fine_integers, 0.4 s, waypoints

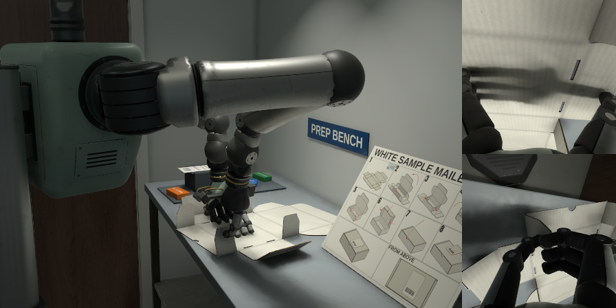R 418 -23 938, 4 31 -95, 9 95 31, 0, tips 0 -1 146, 23 11 108, 0 12 109, -23 11 108. L 535 135 878, 9 -2 -100, 9 100 -2, 126, tips 0 102 125, 23 -103 128, 0 -102 129, -23 -103 129. Base. Camera -304 -949 1391, 61 77 -21, 78 -62 0
41845,-2322,93769,1399,30782,4877,0,0,-57,14553,2303,1069,10788,0,1163,10875,-2303,1088,10822,53472,13468,87830,1344,30493,-306,12610,0,10224,12491,2303,-10282,12807,0,-10177,12887,-2303,-10260,12859,0,0,0

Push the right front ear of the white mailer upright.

42295,1194,90299,1404,30780,4919,36,0,37,14482,2303,1080,10781,0,1206,10898,-2303,1099,10814,53325,13782,86228,1332,30450,276,12610,0,8792,13564,2303,-8225,14172,0,-10219,12837,-2303,-10246,12873,0,10,-1
